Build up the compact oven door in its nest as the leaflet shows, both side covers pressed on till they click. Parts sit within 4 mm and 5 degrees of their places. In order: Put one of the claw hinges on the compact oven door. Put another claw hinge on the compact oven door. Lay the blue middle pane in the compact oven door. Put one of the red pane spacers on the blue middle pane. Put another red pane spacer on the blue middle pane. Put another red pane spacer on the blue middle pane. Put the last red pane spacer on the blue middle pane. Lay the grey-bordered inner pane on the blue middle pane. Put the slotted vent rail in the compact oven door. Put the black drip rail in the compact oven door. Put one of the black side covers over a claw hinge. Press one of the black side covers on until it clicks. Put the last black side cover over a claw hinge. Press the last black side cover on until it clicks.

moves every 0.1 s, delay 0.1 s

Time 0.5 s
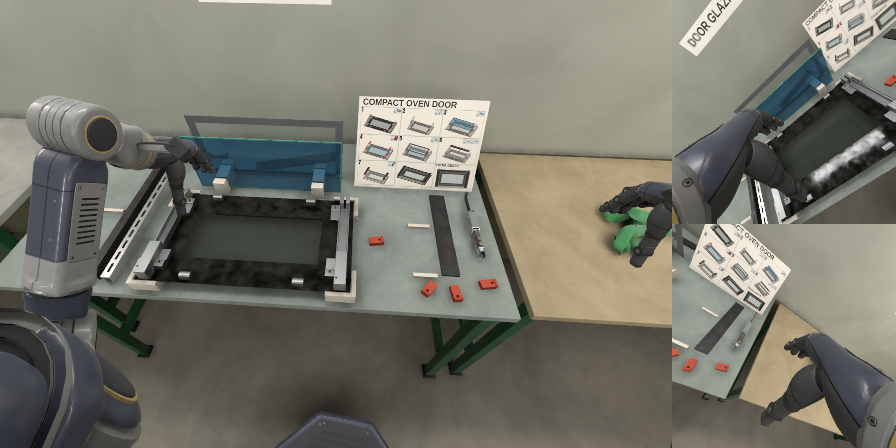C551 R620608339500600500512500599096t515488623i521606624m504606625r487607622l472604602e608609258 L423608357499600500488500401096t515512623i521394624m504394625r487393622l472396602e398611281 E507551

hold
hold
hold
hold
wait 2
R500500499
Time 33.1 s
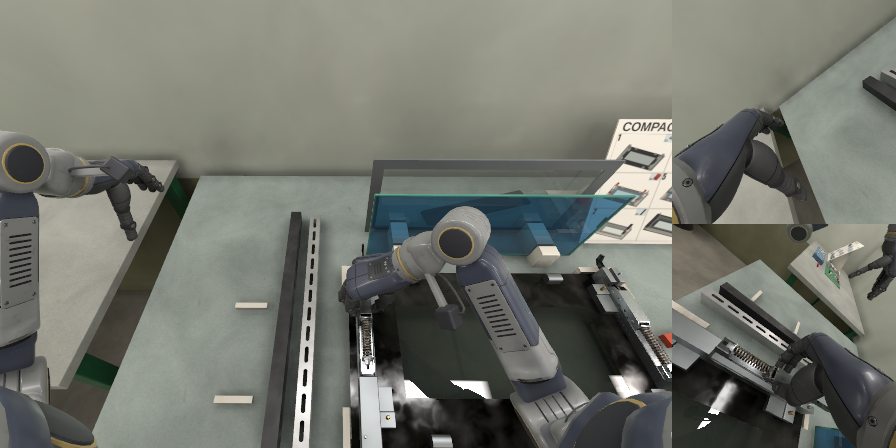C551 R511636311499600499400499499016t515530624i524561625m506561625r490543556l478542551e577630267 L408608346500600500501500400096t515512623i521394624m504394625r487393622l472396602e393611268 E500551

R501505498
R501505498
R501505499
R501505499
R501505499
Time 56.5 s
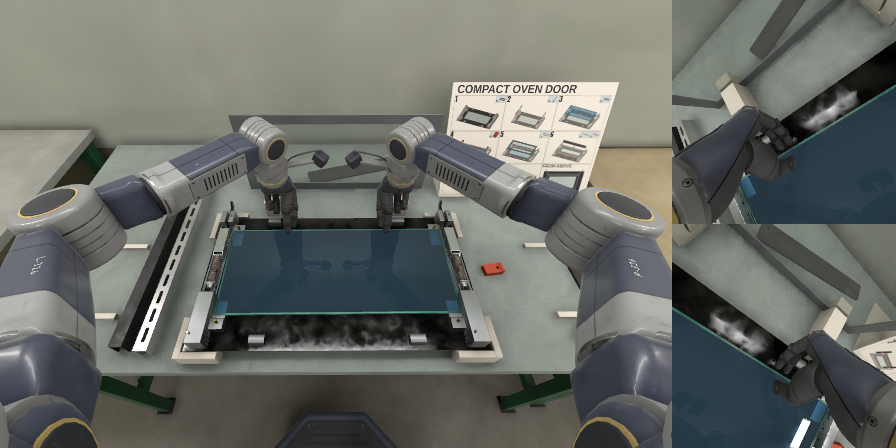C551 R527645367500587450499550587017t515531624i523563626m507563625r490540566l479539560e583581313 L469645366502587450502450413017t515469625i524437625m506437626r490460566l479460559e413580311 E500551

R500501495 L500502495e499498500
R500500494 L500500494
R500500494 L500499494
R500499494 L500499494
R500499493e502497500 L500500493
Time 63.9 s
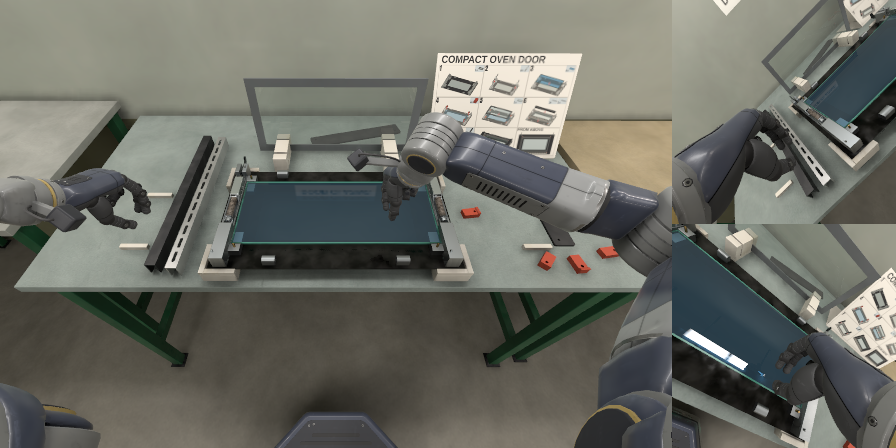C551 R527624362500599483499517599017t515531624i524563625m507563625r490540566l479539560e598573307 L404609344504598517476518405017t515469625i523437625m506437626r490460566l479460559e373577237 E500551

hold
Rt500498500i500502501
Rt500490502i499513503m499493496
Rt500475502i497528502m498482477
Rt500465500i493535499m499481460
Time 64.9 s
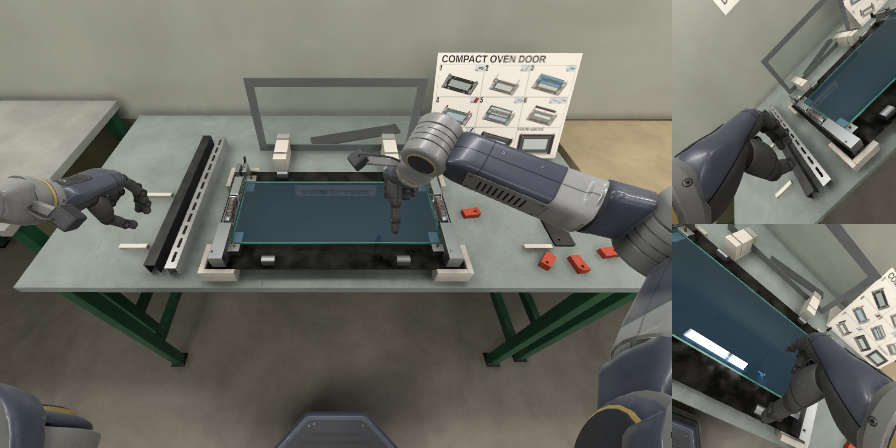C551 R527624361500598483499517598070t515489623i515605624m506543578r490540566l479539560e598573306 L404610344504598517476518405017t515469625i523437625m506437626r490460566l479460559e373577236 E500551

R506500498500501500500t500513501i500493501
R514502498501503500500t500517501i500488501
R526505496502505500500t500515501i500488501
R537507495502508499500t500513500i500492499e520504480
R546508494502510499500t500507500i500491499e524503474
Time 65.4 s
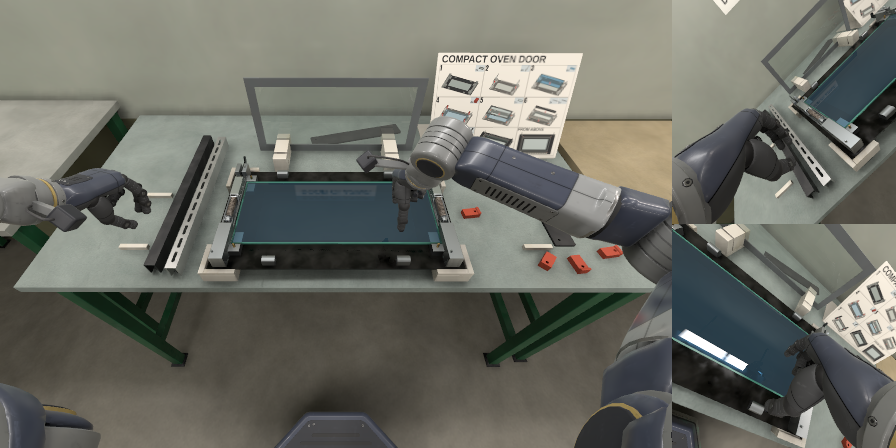C551 R533625361499599484503516599049t515504624i515592626m507543575r490540566l479539560e602574303 L404610343504598517476518405017t515469625i523437625m506437626r490460566l479460559e374577236 E500551

R550509493502511499500t500507500i500490500e525504470
R552510493502511499500t500510499m500500499r500500499l500500499e523506468
R553510494502511499500t500502500i500497500r500501500l500499500e521505467
R552510494503511499500t501507499i501491499r500500499l500500499e518505467
R552511493503511499500t500497501i500499500r500500501l500500501e515506467
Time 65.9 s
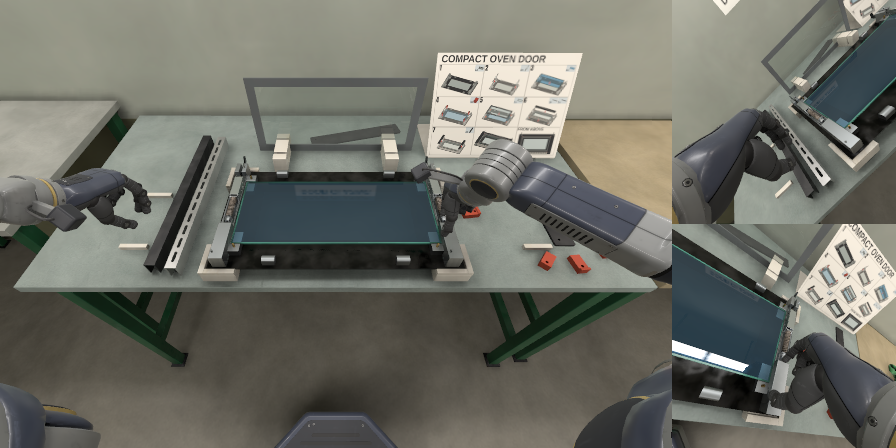C551 R560631359498599488523512597031t515516624i515581626m507543574r490540566l479539559e614576286 L404610344504598517476518405017t515469625i523437625m506437626r490460566l479460559e373577236 E500551

R552510493503512499500e512506469
R553510493502512498500e510505471
R552510493502511498500e508505472
R552510494503511499500e506504474
R552510493503512499500e505504476
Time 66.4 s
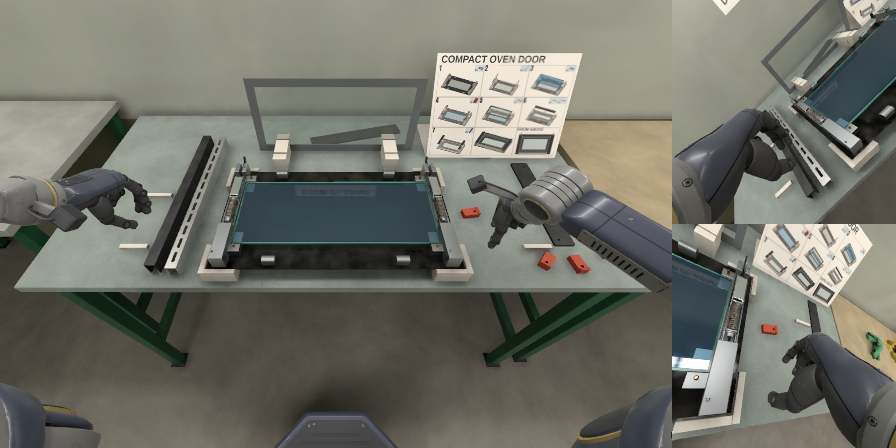C551 R588637356498600493543507590033t515513625i515580626m507543574r490540566l479539560e621580269 L404610344504598517476518405017t515469625i523437625m506437626r490460566l479460559e373577237 E500551

R552510493502512499500e503505479
R552510494502511499500e502505481
R552509494503511498500e501505484
R545514494503510498500e499509488
R532521495502507499500e497511494
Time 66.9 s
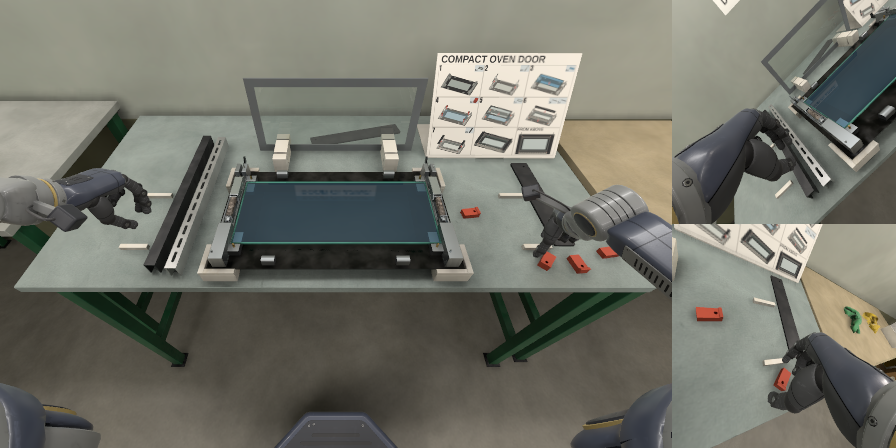C551 R620643353500600499564501577033t515513625i515580626m507543574r490540566l479539560e623583256 L404610344504598517476518405017t515469625i523437625m506437626r490460566l479460559e373577237 E500551

R518524497501504499500e497510499
R507520499e497510501
R500513500
R499505499
hold
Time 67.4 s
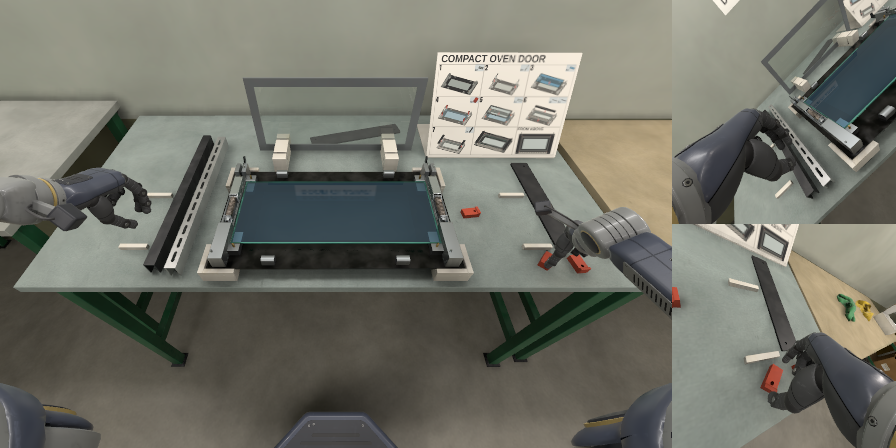C551 R626653353500600500567500574033t515513625i515580626m507543574r490540566l479539560e621587255 L404609344504598517476518405017t515469625i523437625m506437626r490460566l479460559e373577237 E500551

hold
hold
R499501499500502501500
R499502499500504501500
R499504499
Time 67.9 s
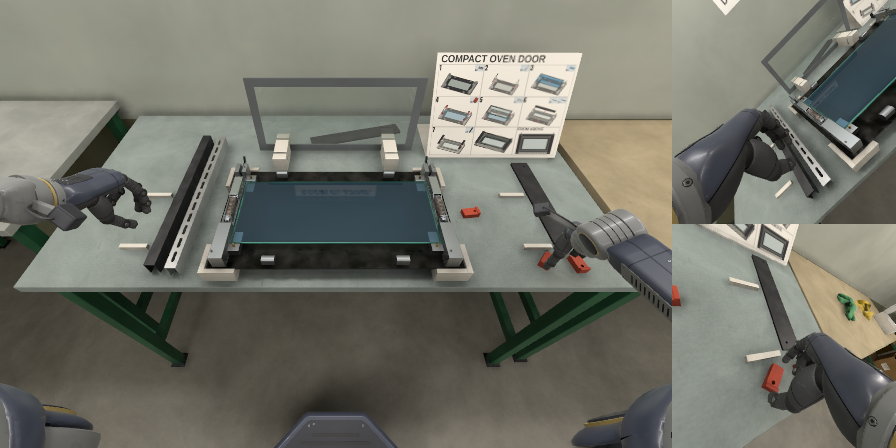C551 R626653352500600500568500573033t515513625i515580626m507543574r490540566l479539560e621588256 L404609344504598517476518405017t515469625i523437625m506437626r490460566l479460559e373577237 E500551

R499507499
R500509499
R500508499
R500506499
R500505499
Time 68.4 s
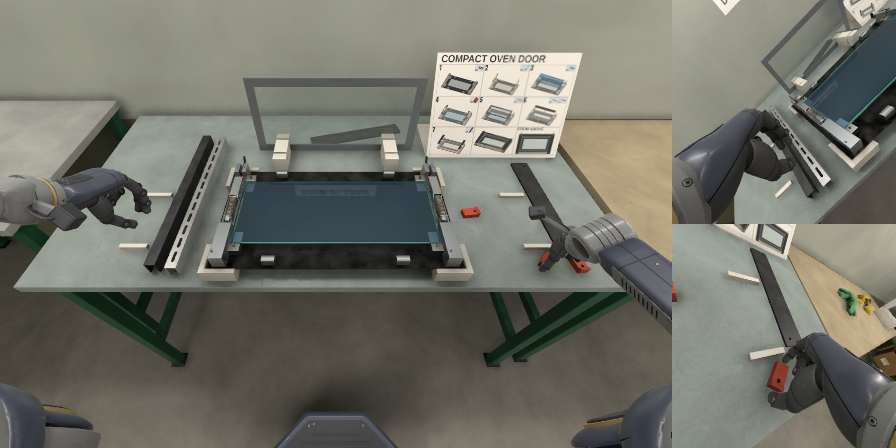C551 R626657352499600500570500572033t515513625i515580626m507543574r490540566l479539560e620590256 L404609344504598517476518405017t515469625i523437625m506437626r490460566l479460559e373577237 E500551

hold
Ri500501500
hold
Rt500500499
Rt500504499i500496500
Rt500505500i500495500
Rt500505500
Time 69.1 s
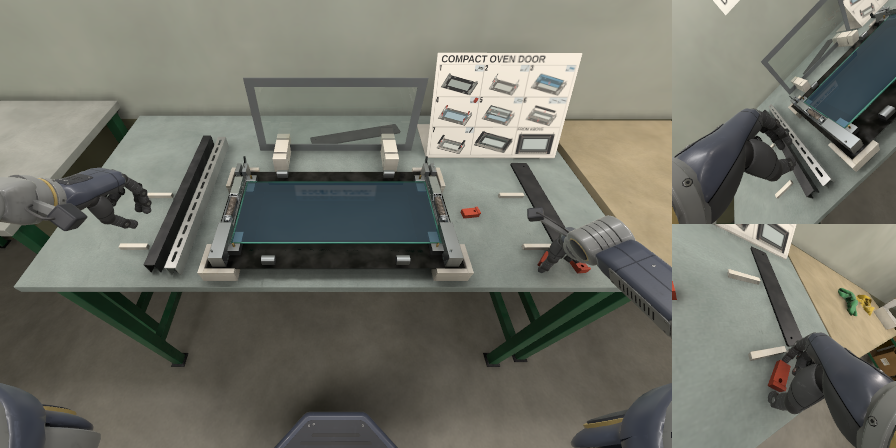C551 R626658353500600500570500572032t515514624i515579625m507543574r490540566l479539560e620591256 L404610344504598517476518405017t515469625i523437625m506437626r490460566l479460559e373577237 E500551

Rt500504500i500495500
Rt500504500i500495500
Rt500504500i500495500
Rt500499500i500498500
Rt501504499i501494499r500500499l500500499
Rt501510498i502488498m500500497r500500497l501500497
Rt501514497i502485497
Rm500500497r500500497l501501497
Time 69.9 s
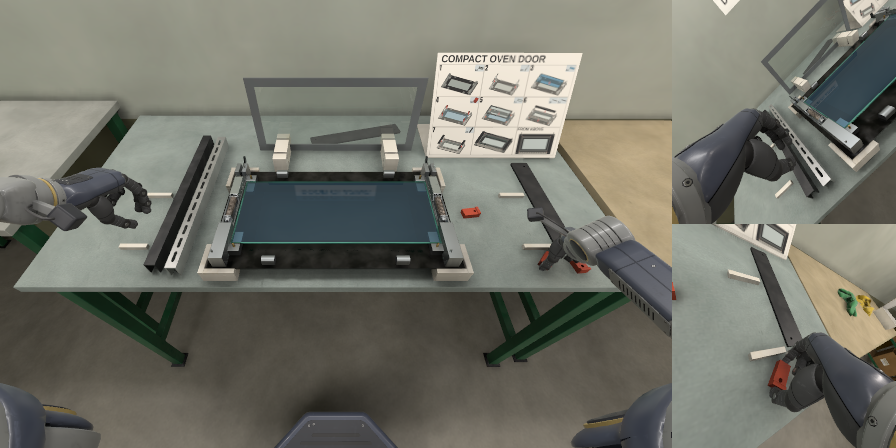C551 R626658353500600501570500572024t515520624i515576625m507543573r490540565l479539559e620591256 L404609344504598517476518405017t515469625i523437625m506437626r490460566l479460559e373577237 E500551

Rt500513498i501485498m500500497r500500497l501500497
Rm500500497r500500497
Rt501513498m500500497r500500497l500500498
Ri502485497m500500497r500500497l500500498
R499501498
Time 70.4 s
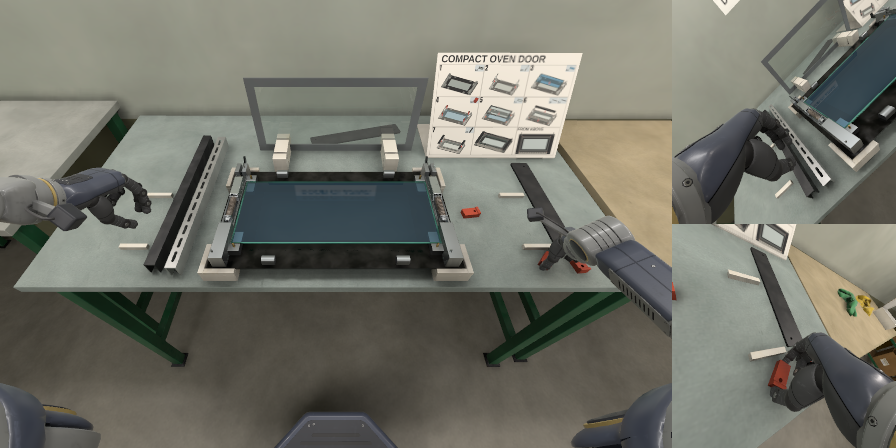C551 R626658353500600501570499572023t515521624i515575626m507543568r491540561l479539555e620591256 L404610344504598517476518405017t515469625i523437625m506437626r490460566l479460559e373577237 E500551

R499494498m500500497r500501497l500501498
R499484499e504489501
R500470499e506483500
R495463499500498500500m500501498r499501499l500501499e506482500
R478470501500493500500e505485500
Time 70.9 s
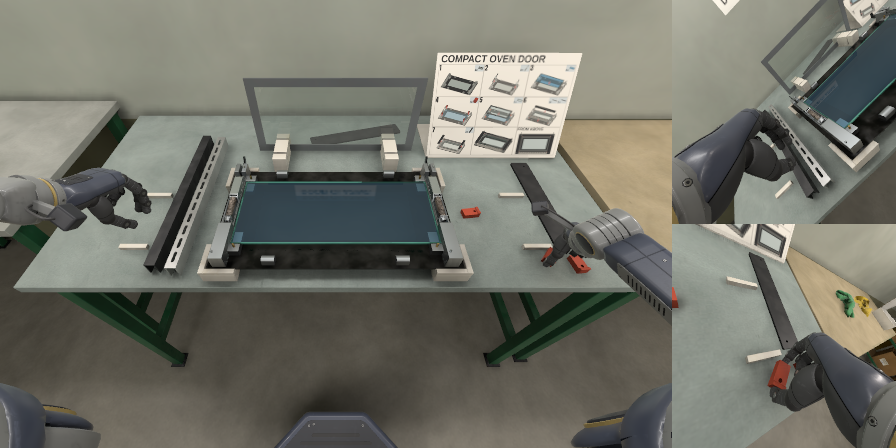C551 R626650352500600500570500572023t515521624i515574625m507543564r491541557l479540552e622585255 L404610344504598517476518405017t515469625i523437625m506437626r490460566l479460559e373577237 E500551

R461480502500488500500e503490503
R453487503499485500500m500501500r500502499l500501499e501495506
R451490503500484500500e500497508
R450491503500484501500e499497512
R450491503500484501500e499497514
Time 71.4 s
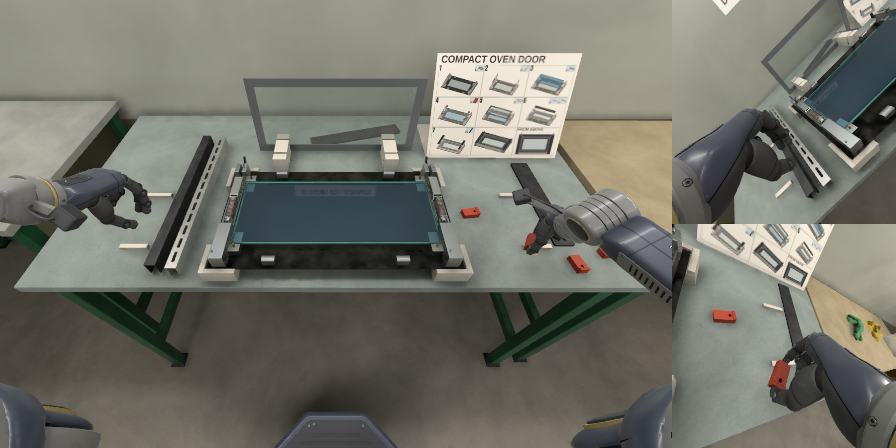C551 R604640354500600500550500587024t515521624i515574625m507545563r490543556l478542551e623582259 L404610344504598517476518405017t515469625i523437625m506437626r490460566l479460559e373577237 E500551

R451491503500484500500e498498516
R451491503500484500500e498496518
R451491503500484501500e496496521
R451491502500484501500e495497522
R451491502500484500500e493497525
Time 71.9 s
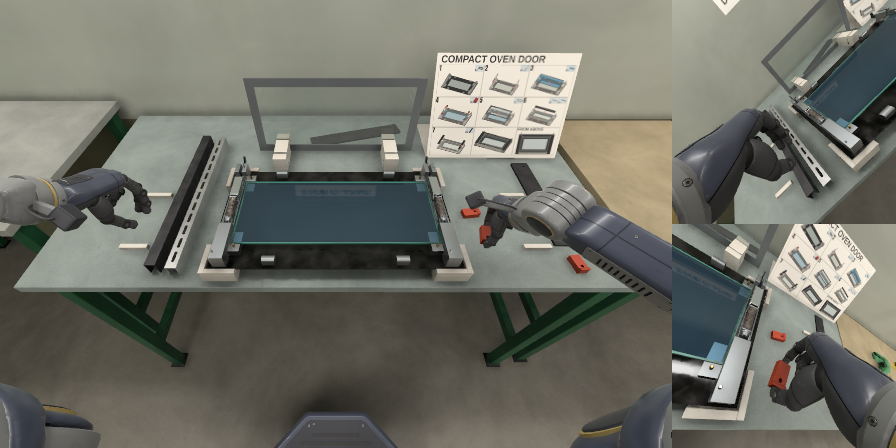C551 R579636355500600500525500597024t515521624i515574625m507545563r490543556l478542550e622580267 L404610344504598517476518405017t515469625i523437625m506437626r490460566l479460559e373577237 E500551

R453493503500484500500e492497526
R463502502500488501500e492502520
R476512501500492501500e493508512
R489516500e495510505
R497515499e497509501
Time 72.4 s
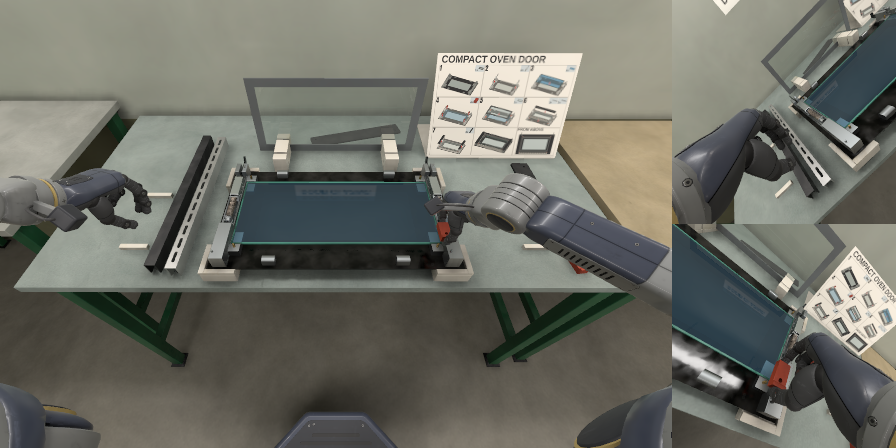C551 R558636357499600499500501600024t515521624i515574625m507545563r490543556l478542550e618581278 L404610344504598517476518405017t515469625i523437625m506437626r490460566l479460559e373577237 E500551

R501509499501500500500
hold
hold
R500499499
hold
R501500499500501500500
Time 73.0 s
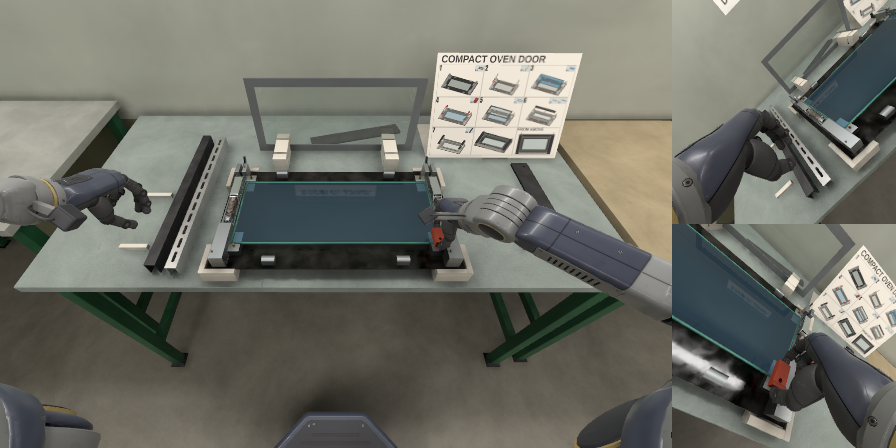C551 R556640357499600500499500600024t515521624i515574625m507545563r490543556l478542550e617583278 L404610344504598517476518405017t515469625i523437625m506437626r490460566l479460559e373577237 E500551

R501502500501502500500
R501504500
R501505499
R501505499
R500505499
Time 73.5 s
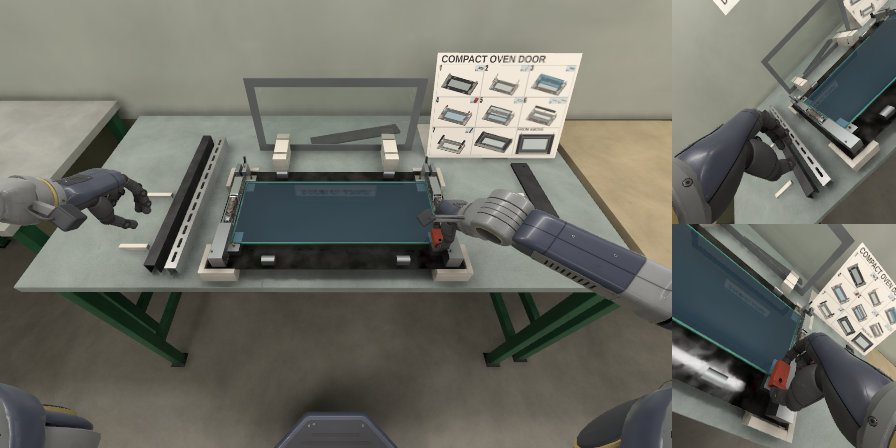C551 R557642357499600501501499600024t515521624i515574625m507545563r490543556l478542550e616585278 L404610344504598517476518405017t515469625i523437625m506437626r490460566l479460559e373577237 E500551

R500505499
R500505499
R500505499
hold
hold
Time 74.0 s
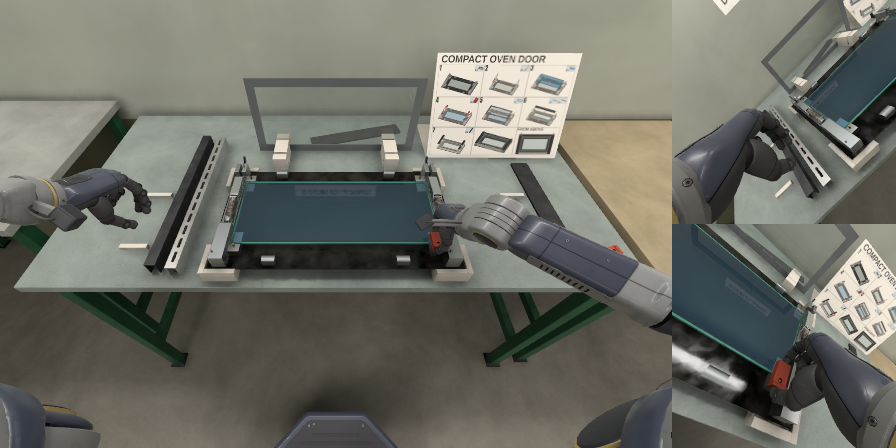C551 R557645357499600501501499600024t515521624i515574625m507545563r490543556l478542550e616587277 L404610344504598517476518405017t515469625i523437625m506437626r490460566l479460559e373577237 E500551

Rt502513497i501487497
Rt501506499i501494499
R500499499t500499500i500501500
R500498499t500498500i500502500
R500496499t500497500i500503500
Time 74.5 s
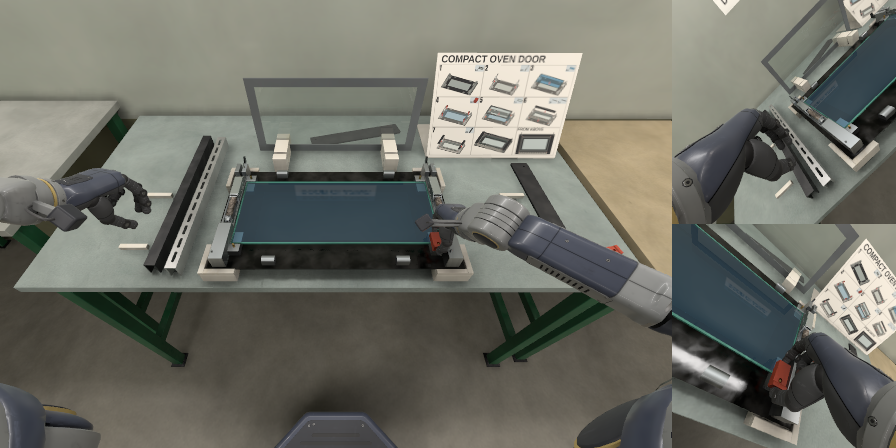C551 R557645357499600501501499600026t515519624i515576625m507545563r490543556l478542550e616587277 L404610344504598517476518405017t515469625i523437625m506437626r490460566l479460559e373577237 E500551

R500489499t500497500i500503500
R501481499t500491500i500508500m500499503r500498502l500499502
R505470498t500489500i500509500m500499506r500499504l500499503e506480501
R511465498m500500506r500497504l501498506e509474497
R528478497500499500500m500500506r500499506l500499503
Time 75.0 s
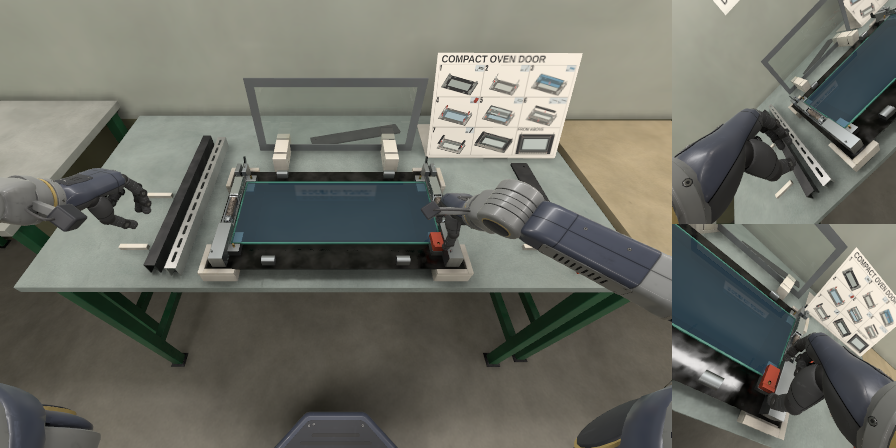C551 R559633357499600501501499600042t515508624i515586625m507544568r490541559l478541554e619579277 L404610344504598517476518405017t515469625i523437625m506437626r490460566l479460559e373577237 E500551

R544497495500498500500m500500505r500499503
R553506494500498500500m500499504r500500502l500500502
R554508494500498500500r500500502e509495466
R554508495500498500500e507493470
R553508495500498500500r500500502l500500502e504496475
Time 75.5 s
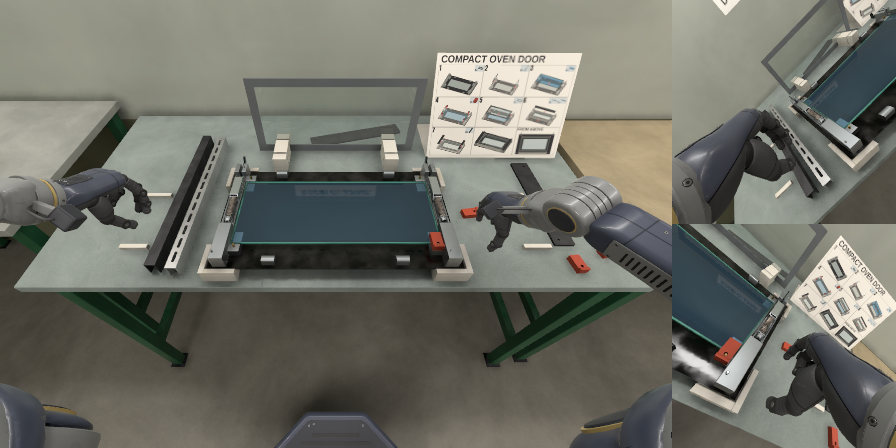C551 R583634355500600501498499600044t515506624i515587625m507543574r490540564l478540557e623576262 L404610344504598517476518405017t515469625i523437625m506437626r490460566l479460559e373577237 E500551

R552508495500497500500r500500502e502500479
R552508495e501502483
R553508494500498499500l501499501e500504487
R552507494500497499500e499506491
R552507495500497500500
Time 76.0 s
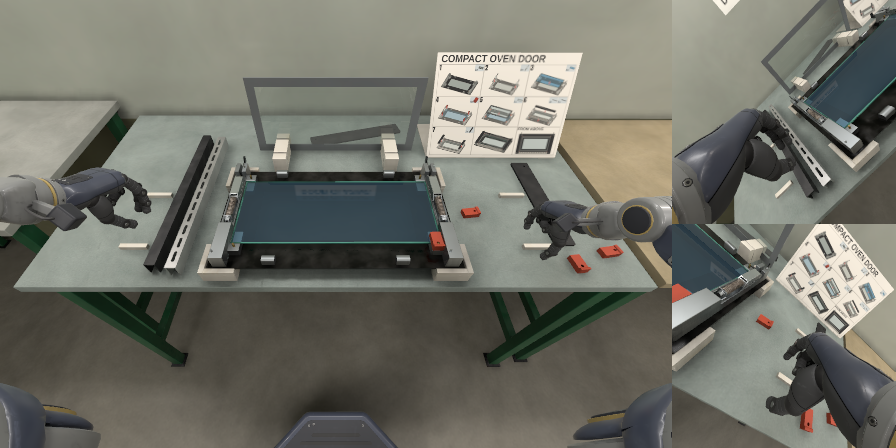C551 R612639353500600500494500600044t515506624i515587625m507543574r490540566l478539559e625576251 L404609344504598517476518405017t515469625i523437625m506437626r490460566l479460559e373577237 E500551

R552508495500498500500
R552508494500498499500
R550509494500497499500e497510508
R539516496e497509512
R526522498
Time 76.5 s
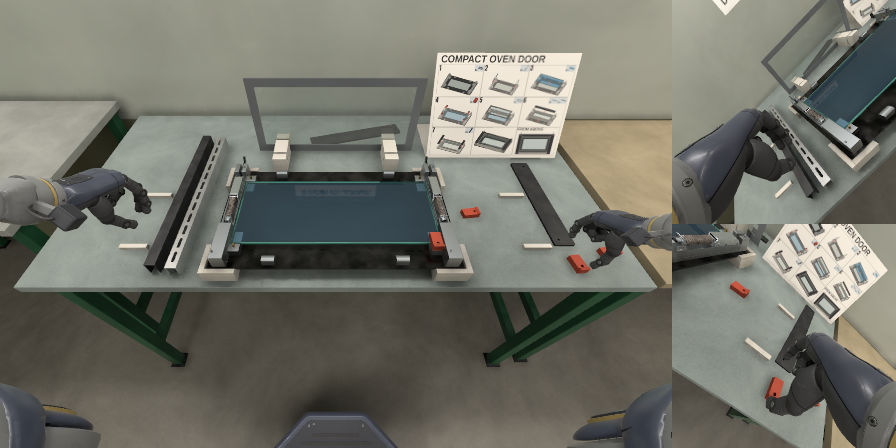C551 R639644351499600500489500599044t515506624i515587625m507543574r490540566l479539560e623583251 L404610344504598517476518405017t515469625i523437625m506437626r490460566l479460559e373577237 E500551

R513522498
R503517499
R500509499
R499502499
hold
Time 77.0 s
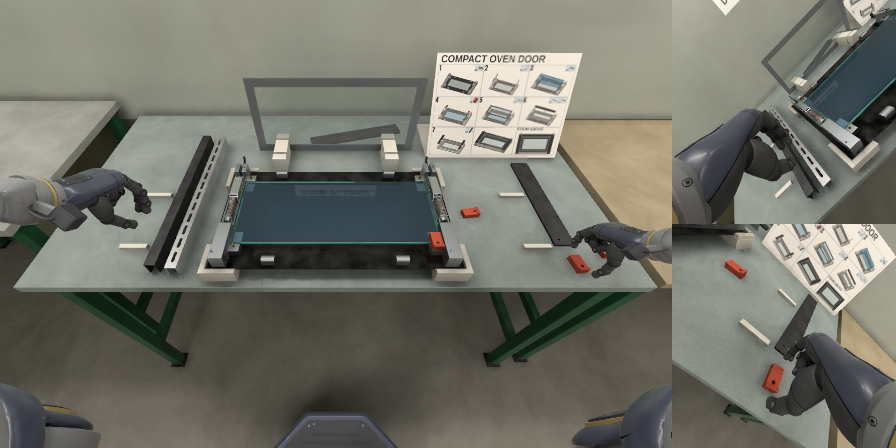C551 R644653350500600500489500599044t515506624i515587625m507543574r490540566l479539560e621588255 L404610344504598517476518405017t515469625i523437625m506437626r490460566l479460559e373577237 E500551

hold
R500507499t500504500i500495500
R500513499500499500500t500505500
R499514500t500505500i500495500
R499510500t500504500i500495500
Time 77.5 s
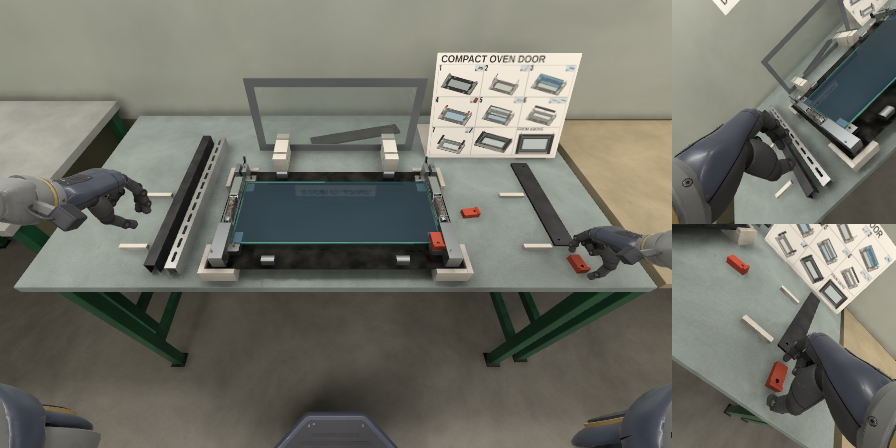C551 R644657350500600500488500599038t515510624i515582625m507543574r490540566l479539560e620590255 L404610344504598517476518405017t515469625i523437625m506437626r490460566l479460559e373577237 E500551

R500505499t500504500i500495500
Ri500495500
Rt500504500
Rt500504500i500495500
Rt500504500i500495500
Rt500504500i500495500
Rt500504500i500495500
